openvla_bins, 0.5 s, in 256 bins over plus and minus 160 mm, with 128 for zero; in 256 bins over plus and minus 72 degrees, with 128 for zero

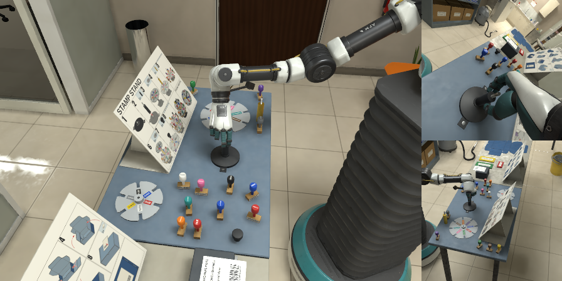R 52 -4 1126, 1 71 70, 2 70 -71, 27, tips 15 26 124, 24 68 126, 7 67 126, -10 40 66, -22 39 60. Base. Camera 888, -1 -71 -71

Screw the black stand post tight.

129 128 128 130 183 183 9 130 145 121 127 120 125 127 120 124 128 128 126 129 128 126 128 128 128
